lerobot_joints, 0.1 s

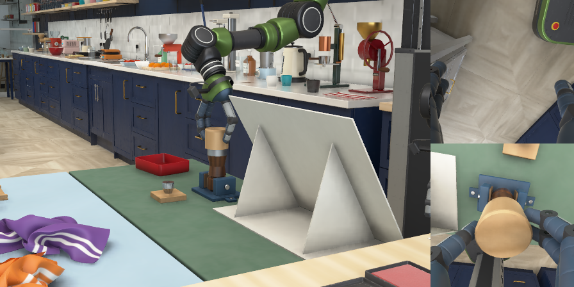R joints 18 23 62 40 -92 80, 591 -313 953, 0 0 -100, -16 -99 0, 50, tips 0 -33 145, 12 33 146, -12 34 146. L joints 0 19 50 0 -109 0, 477 221 849, 0 0 -100, -100 0 0, 126, tips 0 75 145, 12 -74 147, -12 -74 147. Torso joints 830. Base. Camera 1747 592 1204, -77 -61 -18, -62 79 0
{"right_j1.pos": 18.1, "right_j2.pos": 23.2, "right_j3.pos": 62.2, "right_j4.pos": 39.6, "right_j5.pos": -91.7, "right_j6.pos": 80.2, "right_grip.pos": 40, "right_thumb_x.pos": 0.0, "right_thumb_y.pos": -33.5, "right_thumb_z.pos": 144.9, "right_index_x.pos": 11.5, "right_index_y.pos": 33.3, "right_index_z.pos": 146.4, "right_middle_x.pos": -11.5, "right_middle_y.pos": 33.8, "right_middle_z.pos": 146.3, "left_j1.pos": 0.0, "left_j2.pos": 19.2, "left_j3.pos": 50.0, "left_j4.pos": 0.0, "left_j5.pos": -109.2, "left_j6.pos": 0.0, "left_grip.pos": 100, "left_thumb_x.pos": 0.0, "left_thumb_y.pos": 75.2, "left_thumb_z.pos": 145.4, "left_index_x.pos": 11.5, "left_index_y.pos": -74.1, "left_index_z.pos": 146.5, "left_middle_x.pos": -11.5, "left_middle_y.pos": -74.1, "left_middle_z.pos": 146.5, "t1.pos": 830.1, "forward.pos": 0.0, "left.pos": 0.0, "turn_left.pos": 0.0}

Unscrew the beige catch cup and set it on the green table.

{"right_j1.pos": 18.2, "right_j2.pos": 23.2, "right_j3.pos": 62.5, "right_j4.pos": 39.5, "right_j5.pos": -92.2, "right_j6.pos": 80.5, "right_grip.pos": 28, "right_thumb_x.pos": 0.0, "right_thumb_y.pos": -11.6, "right_thumb_z.pos": 139.0, "right_index_x.pos": 11.5, "right_index_y.pos": 14.8, "right_index_z.pos": 142.4, "right_middle_x.pos": -11.5, "right_middle_y.pos": 15.3, "right_middle_z.pos": 142.3, "left_j1.pos": 0.0, "left_j2.pos": 19.2, "left_j3.pos": 50.0, "left_j4.pos": 0.0, "left_j5.pos": -109.1, "left_j6.pos": 0.0, "left_grip.pos": 100, "left_thumb_x.pos": 0.0, "left_thumb_y.pos": 75.2, "left_thumb_z.pos": 145.4, "left_index_x.pos": 11.5, "left_index_y.pos": -74.1, "left_index_z.pos": 146.5, "left_middle_x.pos": -11.5, "left_middle_y.pos": -74.1, "left_middle_z.pos": 146.5, "t1.pos": 830.1, "forward.pos": 0.0, "left.pos": -0.1, "turn_left.pos": 0.0}
